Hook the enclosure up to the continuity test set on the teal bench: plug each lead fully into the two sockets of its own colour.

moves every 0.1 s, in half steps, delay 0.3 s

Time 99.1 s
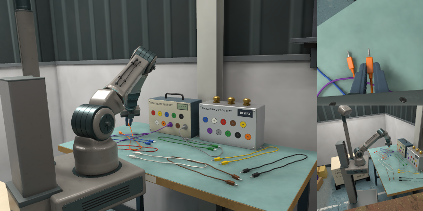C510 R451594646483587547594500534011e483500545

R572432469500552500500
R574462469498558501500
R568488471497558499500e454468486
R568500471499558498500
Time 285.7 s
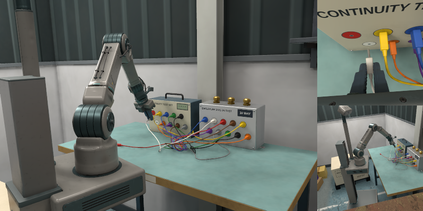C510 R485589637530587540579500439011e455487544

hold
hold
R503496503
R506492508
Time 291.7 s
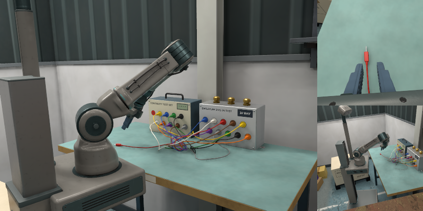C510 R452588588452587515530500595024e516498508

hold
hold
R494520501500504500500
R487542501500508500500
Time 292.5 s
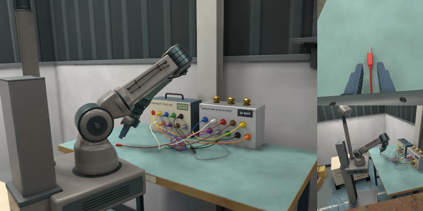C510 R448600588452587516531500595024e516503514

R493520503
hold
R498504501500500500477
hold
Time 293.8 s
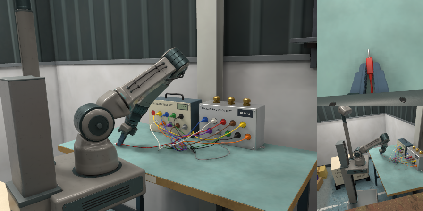C510 R446606589453587517534500594011e514505520

R530396546498540501500
R529412555498550501500
R531434558500556500500
R533454558500558500500
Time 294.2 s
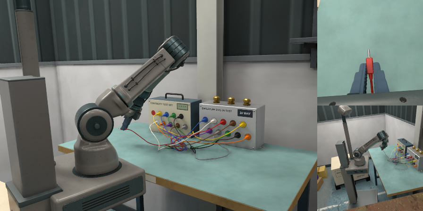C510 R452586593457587525549500587011e513495510

R532470556500558500500
R531482554500558500500
R532490551500558500500
R531496549499558498500
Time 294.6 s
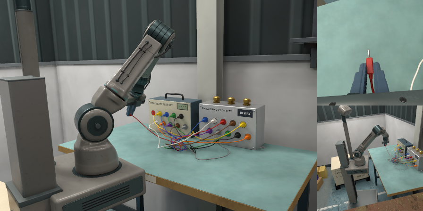C510 R458572606470587540581500559011e500481508

R531500549499558498500
R533502549499558498500
R535502548499558498500
R535502548499560498500
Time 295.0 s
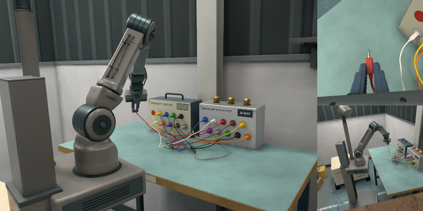C510 R465570617490587549598500519011e483473514

R533502549499558498500e439518554
R534502550499554498500e452528555
R536508550499550498500e462536557
R532524547499544498500
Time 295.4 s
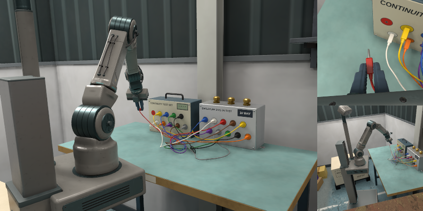C510 R472570628512587548597501475011e465472525

R530542541500534500500
R521548526500518500500
R509542509
R503524501
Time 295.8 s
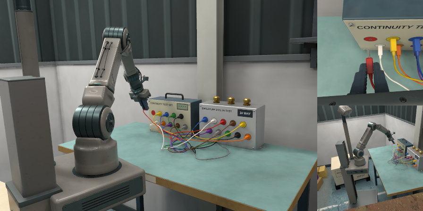C510 R479573639529587541582500443011e457480537

hold
hold
hold
hold
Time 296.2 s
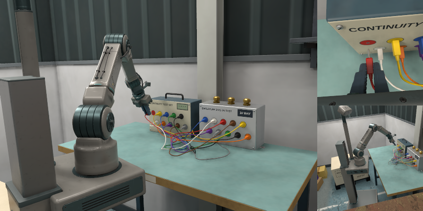C510 R481580642531587539579500439011e456486543

R503496503
R508494507
R510500513
R511506515
R513504514502500499500
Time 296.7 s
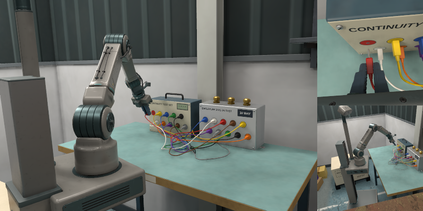C510 R481580642530587539579500439011e456486543

R511500510
hold
hold
hold
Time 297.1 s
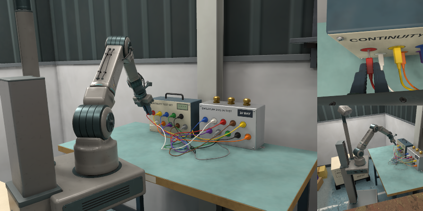C510 R483580645531587540579500439011e458488545

R509500511
R515500519
R518500520
R519502522
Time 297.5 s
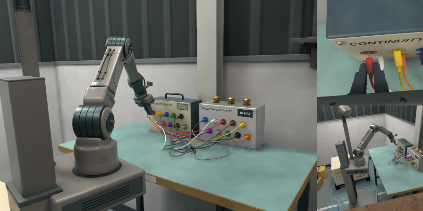C510 R484580646531586540579500439011e458489545

R517502519
hold
R517502519504500498500
hold
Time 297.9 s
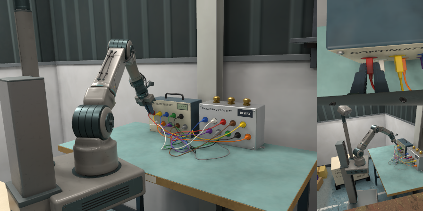C510 R485580648530587538579500439011e460492547

hold
R512502512
R507500506
R503500501
R499500498
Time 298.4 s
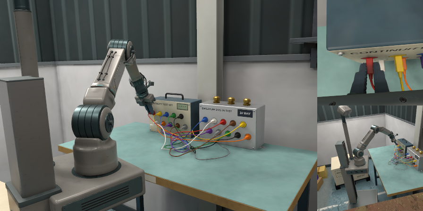C510 R485580648530588538579500438011e460492547

R498498496
hold
hold
R499498498499500498510
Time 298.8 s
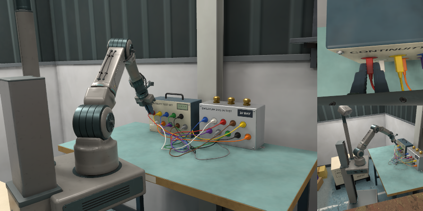C510 R485580648530587540579500439011e459490547

R500498500499500498509
hold
hold
hold
hold
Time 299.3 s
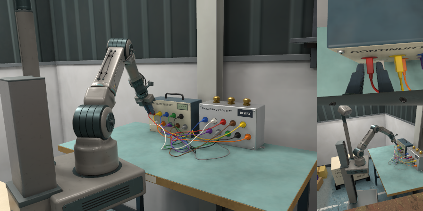C510 R485580648531586540579500439020e459490547

R492476488
R483452477
R475432470
R473426466
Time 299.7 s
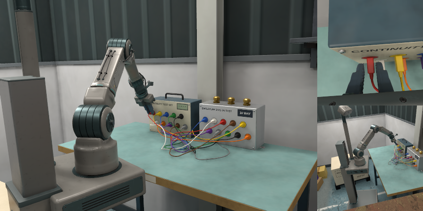C510 R485580647531587539579499439020e458490547

R477428464
R482432460500500500510
R492432440
R505432419
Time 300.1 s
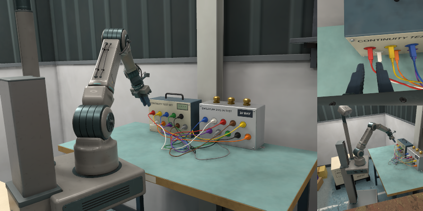C510 R480565641531586540579500439020e455481538

R522442400
R536456391
R542466391
R544468390
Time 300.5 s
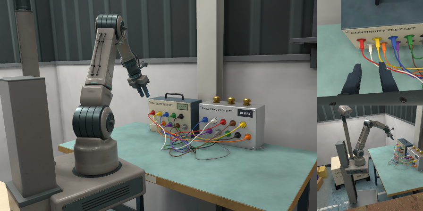C510 R480550626531586540579500439030e454469524

R546470389
R546470389
R546470389
R544470390
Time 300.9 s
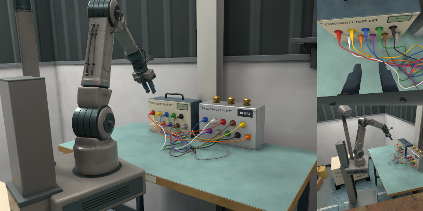C510 R489543602531586540579500439030e453459502

R544472394
R541474402
R531480424
R520486451
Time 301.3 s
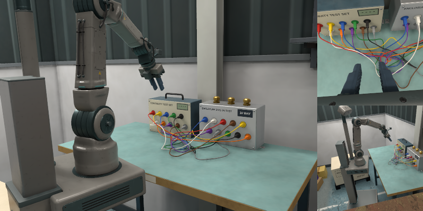C510 R500536577531586540579500439030e448455482

R510494478
R504498494
hold
hold
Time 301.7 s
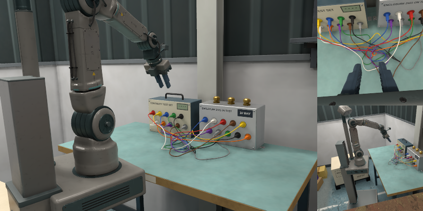C510 R506532563531586540579500439030e442454471

hold
hold
hold
hold
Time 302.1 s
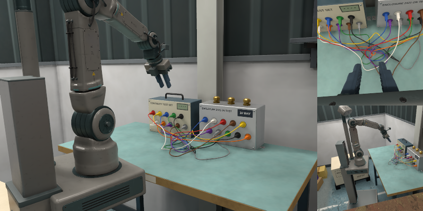C510 R506532563531586540579500439030e442454471

hold
hold
hold
hold
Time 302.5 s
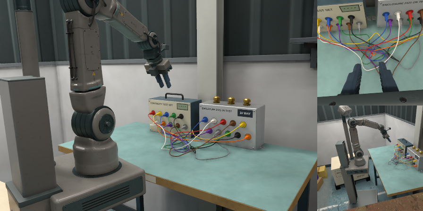C510 R506532563531587540579500439030e442454471

done
